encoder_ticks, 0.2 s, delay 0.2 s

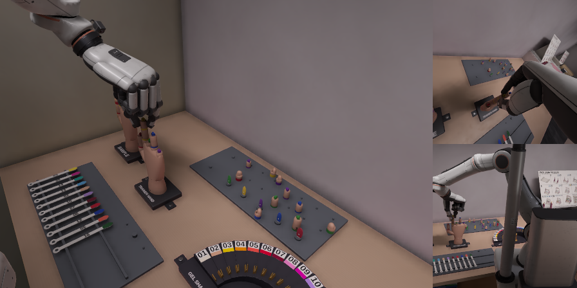R joints -62 26 95 -67 83 92, 460 429 215, 5 -3 -100, 81 -58 6, 4, tips 21 48 176, 23 84 178, 9 63 89, -15 61 80, -32 60 72. Torso joints 519. Base. Camera 372 -213 548, 34 77 -54, 92 -40 2
1346,2344,3133,1287,2998,3099,4,21,48,176,23,84,178,9,63,89,-15,61,80,-32,60,72,519,0,0,2048

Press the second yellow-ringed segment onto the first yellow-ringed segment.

1346,2344,3132,1287,2999,3098,12,21,42,176,22,90,178,9,62,95,-15,59,84,-31,58,76,519,0,0,2048
